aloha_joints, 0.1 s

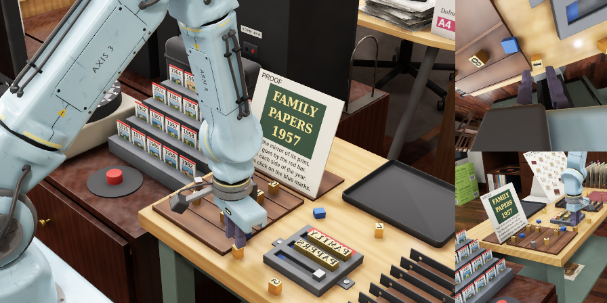R joints 10 40 1 128 -8 13 6, 451 -61 40, 1 0 -100, -23 -97 0, 22. Torso joints 503. Base. Camera -194 -706 769, 60 61 -53, 71 -70 -1
[0.170, 0.702, 0.021, 2.236, -0.134, 0.227, 0.096, 0.31, 0.503, 0.000, 0.000, 0.000]

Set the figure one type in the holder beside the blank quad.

[0.171, 0.711, 0.021, 2.231, -0.132, 0.223, 0.098, 0.31, 0.503, 0.000, 0.000, 0.000]
